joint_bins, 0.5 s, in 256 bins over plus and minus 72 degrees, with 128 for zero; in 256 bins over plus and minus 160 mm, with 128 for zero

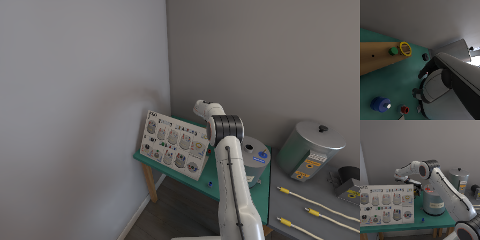R joints 0 53 66 -70 97 58, 687 -146 68, -39 -6 -92, 14 -99 0, 23, tips 22 35 176, 22 97 178, 9 62 105, -14 57 94, -30 56 84. Torso joints 467. Base. Camera 29 153 787, 79 -3 -61, -4 -100 0

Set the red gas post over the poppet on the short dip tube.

124 129 126 129 141 133 45 128 128 128 128 128 128 128 128 128 128 128 128 128 128 128 128 128 128 128
